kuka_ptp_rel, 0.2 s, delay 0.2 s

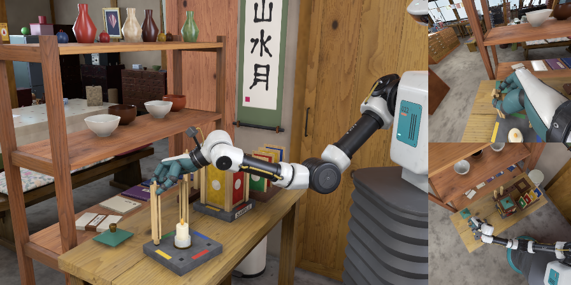R joints 42 -11 69 -23 -56 74, 727 -152 206, 57 41 -71, 60 -80 2, 6, tips 16 32 124, 17 61 125, 7 45 63, -10 43 56, -22 42 51. Torso joints 378. Base. Camera 708 882 640, -13 -95 -27, -99 14 1

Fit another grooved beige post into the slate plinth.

PTP_REL {A1 -0.01, A2 0.06, A3 -0.14, A4 0.03, A5 0.14, A6 0.05}
GRIP(0.0)
